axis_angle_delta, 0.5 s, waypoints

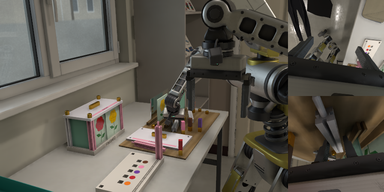R 162 -552 27, -29 -50 -82, 87 -50 0, 36. L 379 301 413, 0 0 -100, 71 -71 0, 110. Base. Camera 686 859 626, -23 -93 -28, -97 25 -4

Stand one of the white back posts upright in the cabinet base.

right position: 0.0 0.0 0.4; gripper: 0.0
left position: 0.0 -0.1 0.0; rotation: 0.01 -0.74 -0.67 0.3
base: 0.0 0.0 0.0
